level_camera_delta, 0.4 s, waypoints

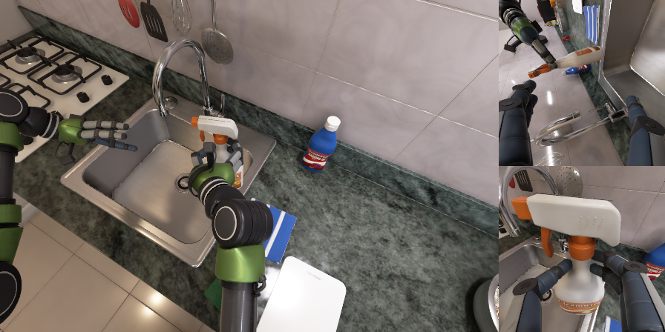R -45 456 338, 8 35 93, 99 -13 -4, 23, tips 0 -22 145, 12 20 146, -12 18 146. L -289 496 381, 97 26 2, -25 91 34, 126, tips 0 75 145, 12 -74 147, -12 -74 147. Camera 694, 4 85 53, 100 -5 0

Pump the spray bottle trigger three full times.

R401499501500490500485t500522491i500482493m500482493 L500500500
